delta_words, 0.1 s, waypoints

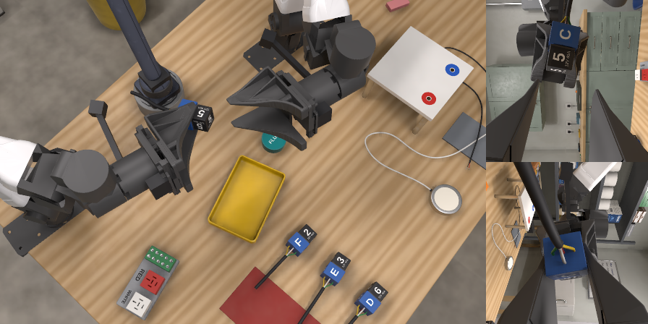R -72 680 337, 84 2 55, -11 -97 22, 32. L -1 686 349, -85 -1 -53, 11 97 -20, 54. Camera 1724, 1 93 36, 100 -1 0

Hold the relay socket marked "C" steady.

R down 1 tipaway 0 close 10 L right 1 tipaway 0
